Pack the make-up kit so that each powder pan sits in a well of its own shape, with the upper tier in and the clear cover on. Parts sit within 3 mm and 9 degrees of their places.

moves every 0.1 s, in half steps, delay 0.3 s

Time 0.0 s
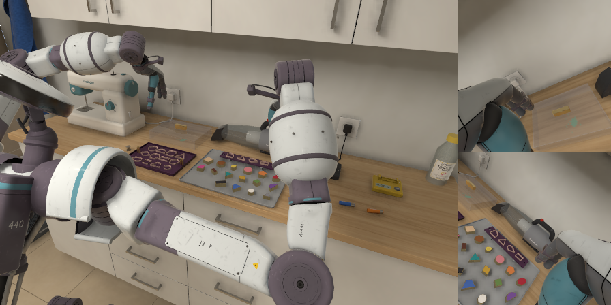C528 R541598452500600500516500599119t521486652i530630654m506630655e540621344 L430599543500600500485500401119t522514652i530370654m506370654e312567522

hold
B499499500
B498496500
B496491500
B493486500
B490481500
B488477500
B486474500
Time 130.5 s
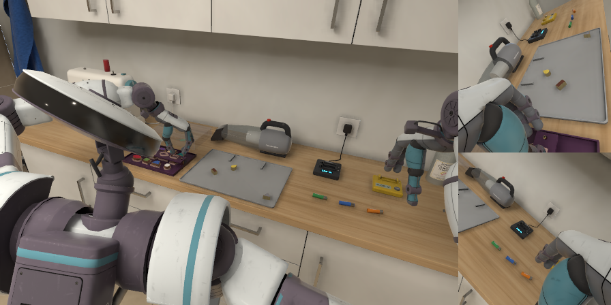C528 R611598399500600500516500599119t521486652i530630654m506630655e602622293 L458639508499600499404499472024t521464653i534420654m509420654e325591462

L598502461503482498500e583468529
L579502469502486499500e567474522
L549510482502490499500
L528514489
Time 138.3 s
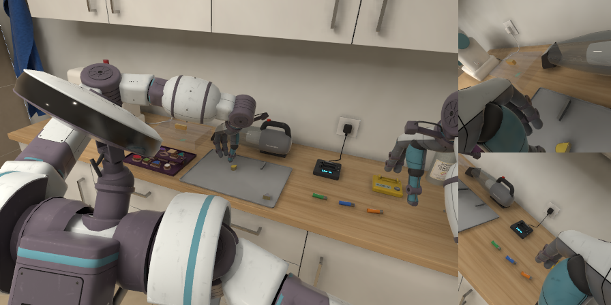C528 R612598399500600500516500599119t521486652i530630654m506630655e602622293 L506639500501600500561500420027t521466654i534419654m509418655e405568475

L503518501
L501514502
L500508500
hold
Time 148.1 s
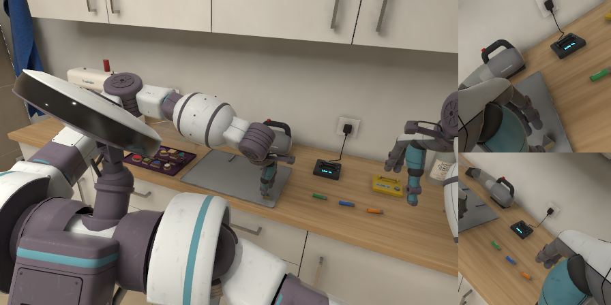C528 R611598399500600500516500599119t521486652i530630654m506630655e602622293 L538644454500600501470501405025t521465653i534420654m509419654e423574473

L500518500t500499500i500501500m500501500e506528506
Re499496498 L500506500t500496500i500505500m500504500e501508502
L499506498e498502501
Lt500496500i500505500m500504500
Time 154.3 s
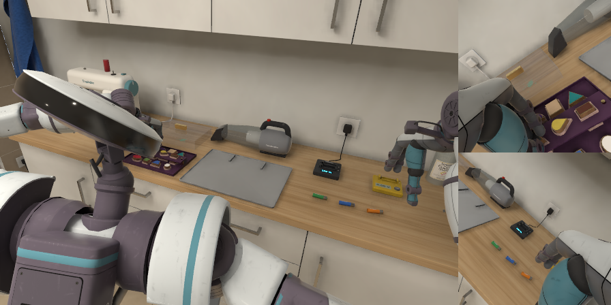C528 R611598399500600500516500599119t521486652i530630654m506630655e602622293 L427643520500600501463501407005t521456653i534432655m509429654e310596450

L500482500t500503500i500497500m500496500
L500464500t500507500i500489500m500492500
L501448502t500502500i500494500m500497500e507474501
L505450509t500504500i500494500m500497500
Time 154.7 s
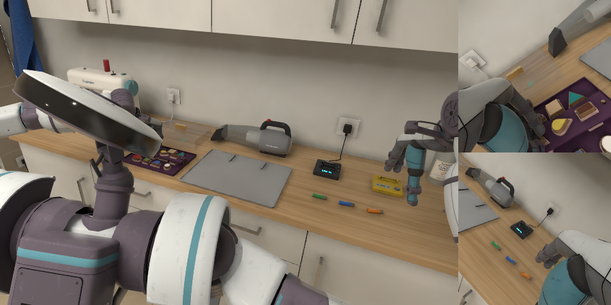C528 R611598399500600500516500599119t521486652i530630654m506630655e602622293 L427642520500600501463501407008t521457653i534430655m509428654e310596450

L510464522t500505500i500495500m500496500
L518482549
L528494578t500503500
L537500603500502500500e565496551
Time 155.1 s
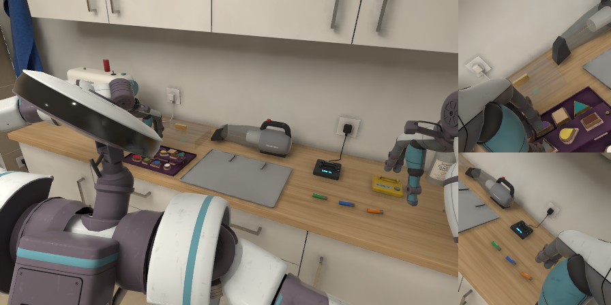C528 R611598399500600500516500599119t521486652i530630654m506630655e603622293 L428633521500600501463501407019t521462653i534423655m509423654e311592451

L545502617e577494556
L546498623500502500500e581494555
L548500622502502499500e585498553
L544498620
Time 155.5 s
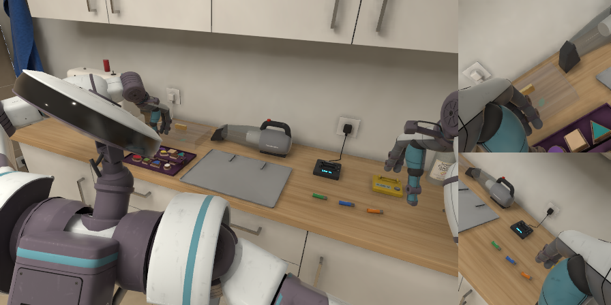C528 R611598399500600500516500599119t521486652i530630654m506630655e602622293 L433632534500600500462500407028t521466653i534418655m509419654e320592458

L541502610503502498500
L533500592
L525502569e558500525
L515498542
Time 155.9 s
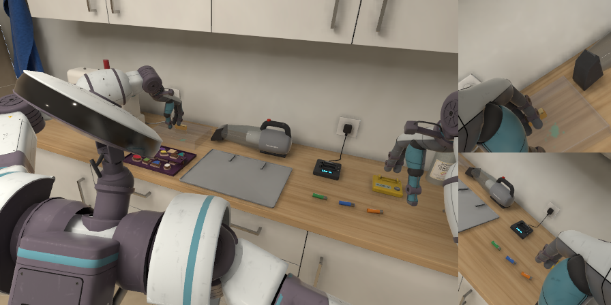C528 R611598399500600500516500599119t521486652i530630654m506630655e603622293 L443632561500600499461499408028t521466653i534418655m509418654e337591469

L507498521
L502502508503502501500
hold
hold
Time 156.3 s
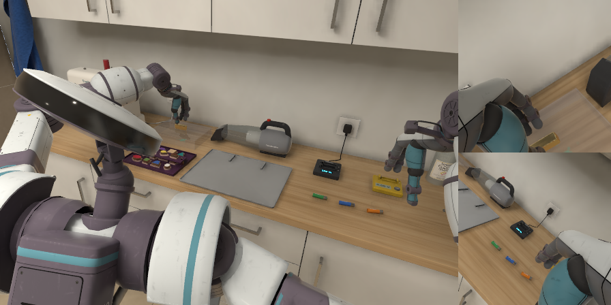C528 R611598399500600500516500599119t521486652i530630654m506630655e602622293 L448632573500600500460500408028t521466653i534418655m509418654e350591474

hold
hold
L498508497502498499500
L498518497
L498534497
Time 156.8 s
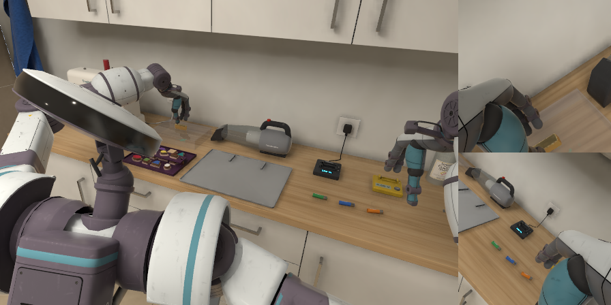C528 R611598399500600500516500599119t521486652i530630654m506630655e602622293 L448632574500600500459500409028t521466653i534418655m509418654e351592475

L499540498
L498534501
L498518501t500499501i500502500m500501501
L500508500t500496501i500505500m500504501
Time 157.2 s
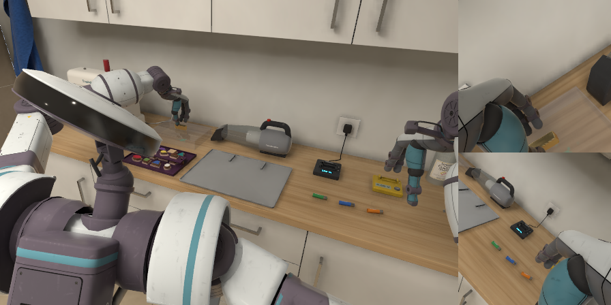C528 R611598399500600500516500599119t521486652i530630654m506630655e602622293 L448635573501600501460501408028t521466653i534418655m509418654e349593474

L502504499i500505500
Lt500494500i500505500m500506500
Lt500494500i500505500m500506500
Lt500494500i500505500m500506500
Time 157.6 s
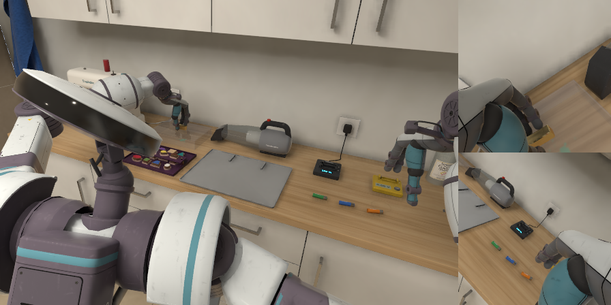C528 R611598399500600500516500599119t521486652i530630654m506630655e602622293 L448640574501600501460501408026t521465653i534420655m509419655e349596474

Lt500494500i500503500m500501500
Lt501494498i499503499m500504498
Lt502484494i498508497m499509495
Lt503474490i497514495m499514493
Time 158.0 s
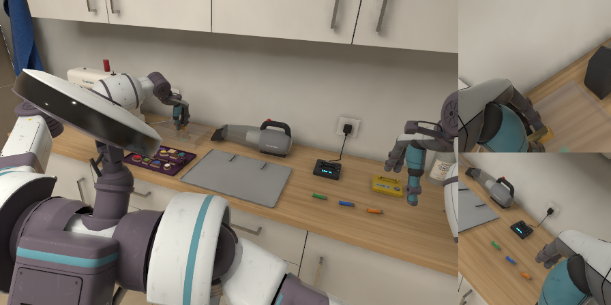C528 R611598399500600500516500599119t521486652i530630654m506630655e602622293 L448640574501600501460501408014t521459654i534425655m509425656e349596475

Lt503471489i497515495m499515493
L500492500
L500482500i498514495
L500458500e503476498
L499440498e506470499
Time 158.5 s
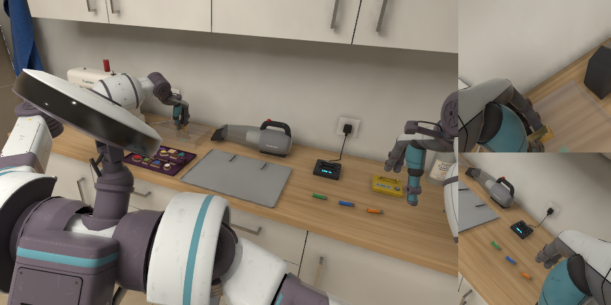C528 R611598399500600500516500599119t521486652i530630654m506630655e602622293 L448640574501600501460501408011t521457653i533427655m509427654e349596475

L499436498e505468497
L501448497
L499470494
L497484486
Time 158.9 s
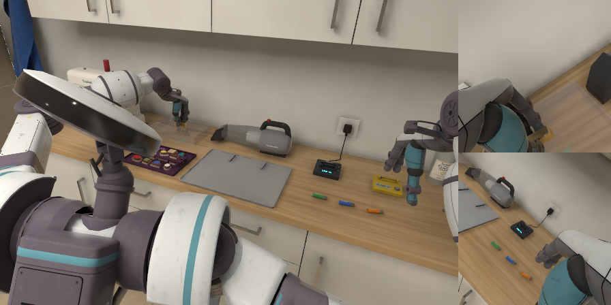C528 R611598399500600500516500599119t521486652i530630654m506630655e602622293 L448636574501600501460501408010t521457653i534427655m510427654e349593474

L488498463
L485496440
L478498416e435498470
L474496405e429492464
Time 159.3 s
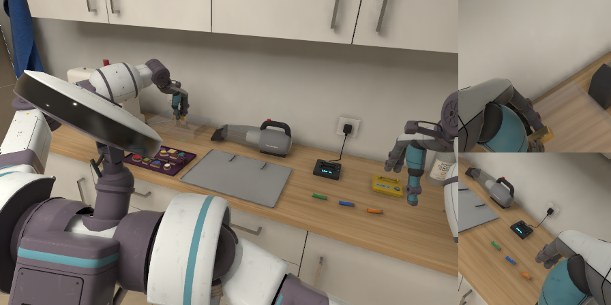C528 R611598399500600500516500599119t521486652i530630654m506630655e603622293 L448627572500600501460501408010t521457653i534427655m510427654e349590474

L473498398e430490461
L474498396e432496460
L474500396e440498462
L472500397496500500500e442500462
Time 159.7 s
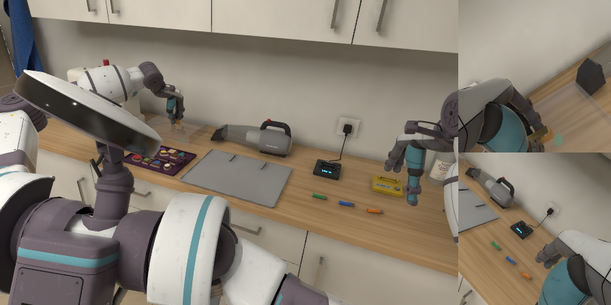C528 R611598399500600500516500599119t521486652i530630654m506630655e603622293 L443627557501600502460502408010t521457653i534427655m510427654e337589468

L474498400e450498464
L476498408e453500465
L481500426e463498470
L485500444
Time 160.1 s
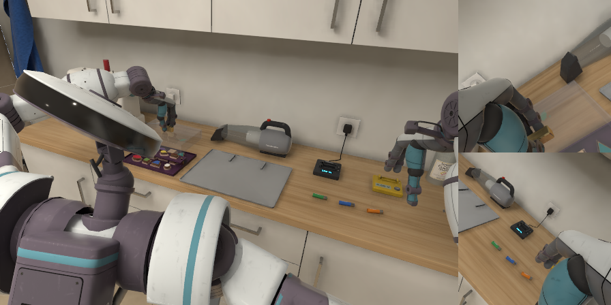C528 R611598399500600500516500599119t521486652i530630654m506630655e602622293 L439627539501600502460502408010t521457653i534427655m510427654e324589460

L493500467
L497498483498502501500
hold
L499498498498500501500
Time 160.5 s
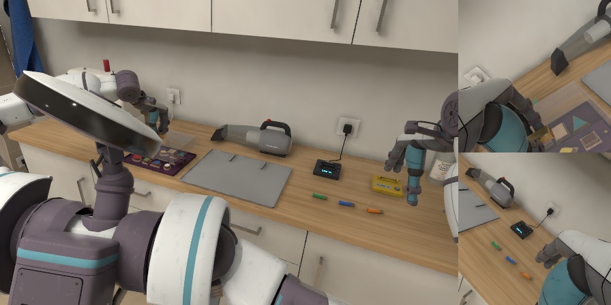C528 R611598399500600500516500599119t521486652i530630654m506630655e603622293 L434627521501600501460502408010t521457653i534427655m510427654e315589454

hold
hold
hold
L500496500501500497500
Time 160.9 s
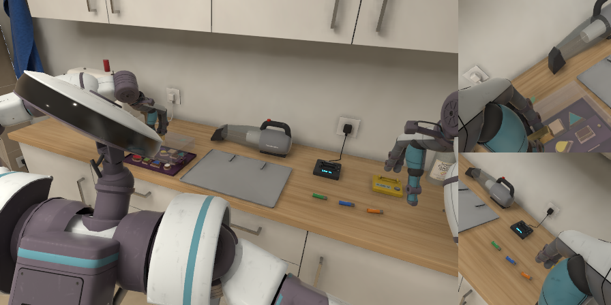C528 R611598399500600500516500599119t521486652i530630654m506630655e603622293 L433627519500600501460501408010t521457653i534427655m510427654e315589453

L499494498503500494500
L497498499504498491500
L495506498506498490500
L497518499
L499528498503500496500
